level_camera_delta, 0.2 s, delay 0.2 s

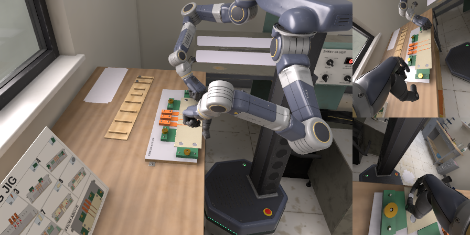R 112 743 1134, 0 100 0, 81 0 -58, 4, tips 18 32 107, 19 59 108, 7 44 66, -10 42 59, -21 41 54. L 83 582 703, 0 100 0, 41 0 -91, 25, tips 16 -19 107, 16 -74 108, 6 -44 74, -10 -40 66, -21 -39 59. Base. Camera 1578, 0 60 80, 100 -1 0

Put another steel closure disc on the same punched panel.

R500500500500500500501t500499500i500501500m500500500r500500500l500500500 L500500500t500500500i500500499m500500500r500500500l501500499
